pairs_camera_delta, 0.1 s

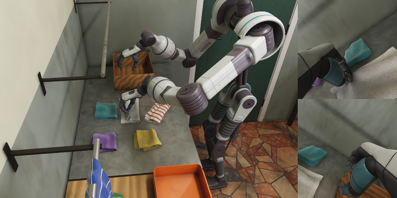R -145 -213 1758, -13 80 59, -99 -5 -15, 61, tips 21 17 153, 30 98 154, 6 98 155. L -146 66 1672, -18 80 57, 98 8 21, 0, tips 22 -47 155, 30 -66 156, 6 -63 155. Base. Camera 1913, -1 -80 -60

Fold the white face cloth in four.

R: position x=+0 y=+0 z=+0 grip=-1 thumb thumb_x=+0 thumb_y=+0 thumb_z=+0 index index_x=+0 index_y=-1 index_z=+0 middle middle_x=+0 middle_y=-1 middle_z=+0 | L: position x=+3 y=-6 z=-4 rotation rx=-0.7 ry=-4.0 rz=+5.2 thumb thumb_x=+0 thumb_y=-15 thumb_z=-4 index index_x=-1 index_y=+9 index_z=-3 middle middle_x=+0 middle_y=+5 middle_z=-3 | base forward=+0 left=+0 turn_left=+0.0
